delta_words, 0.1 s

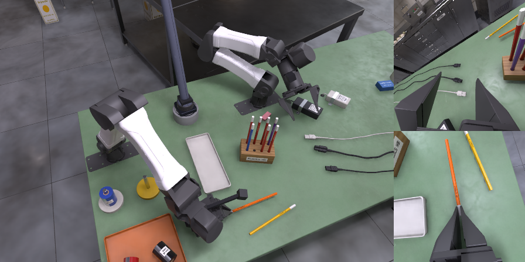R 88 776 313, 47 86 19, 36 1 -93, 7. L 344 652 593, 35 51 -78, -79 61 4, 75. Camera 1620, -1 78 62, 100 1 0

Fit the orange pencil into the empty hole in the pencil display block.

R right 1 up 22 away 2 tipnear 5 ccw 2 tipright 4 close 7 L right 0
